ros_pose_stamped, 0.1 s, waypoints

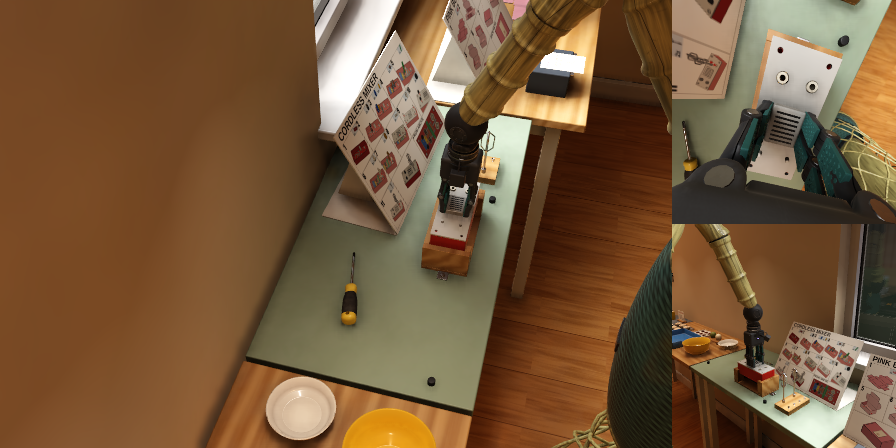R 590 -299 126, 1 -1 -100, -99 -13 -1, 39. Base. Camera 286 888 1393, 31 -60 -74, -91 -42 -4
pose: {position: {x: 0.5901, y: -0.2988, z: 0.1261}, orientation: {x: -0.753, y: 0.658, z: -0.006, w: 0.000}}
gripper: {position: 0.0392}
base: {forward: 0.0000, left: 0.0000, turn_left: 0.000}

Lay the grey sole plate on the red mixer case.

pose: {position: {x: 0.5903, y: -0.2986, z: 0.1265}, orientation: {x: -0.751, y: 0.661, z: -0.007, w: 0.000}}
gripper: {position: 0.0494}
base: {forward: -0.0001, left: 0.0000, turn_left: 0.000}
